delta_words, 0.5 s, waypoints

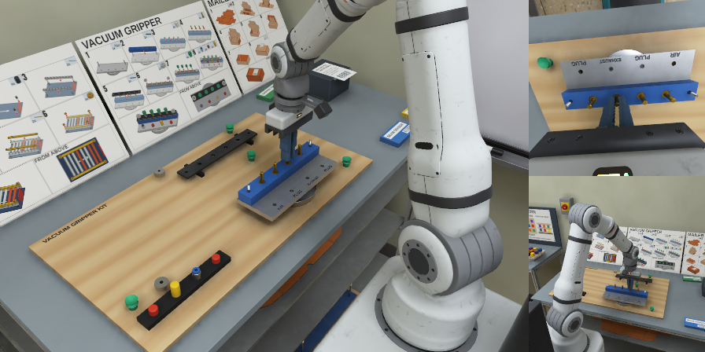R 56 591 869, 0 100 0, -63 0 -78, 7. Base. Camera 680, 0 60 80, 100 -1 0

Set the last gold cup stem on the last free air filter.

R right 0 open 12
